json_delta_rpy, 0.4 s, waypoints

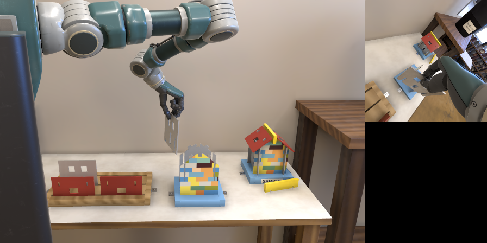R 335 -489 312, -2 0 -100, 6 -100 0, 0, tips 17 39 124, 21 53 126, 6 52 124, -10 40 61, -21 40 55. Base. Camera -722 -89 673, 87 -37 -32, -38 -92 1

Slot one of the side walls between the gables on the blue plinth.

{"arm": {"position": {"x": -19.5, "y": -44.6, "z": -5.7}, "rotation": {"roll": -0.1, "pitch": 0.5, "yaw": -16.8}, "thumb": {"thumb_x": 3.4, "thumb_y": 25.8, "thumb_z": -12.1}, "index": {"index_x": -1.4, "index_y": -14.6, "index_z": -6.5}, "middle": {"middle_x": -0.6, "middle_y": -10.4, "middle_z": -6.2}, "ring": {"ring_x": -0.1, "ring_y": 0.1, "ring_z": 0.1}, "little": {"little_x": 0.4, "little_y": -0.4, "little_z": 0.9}}, "base": {"forward": 0.0, "left": -0.1, "turn_left": 0.0}}
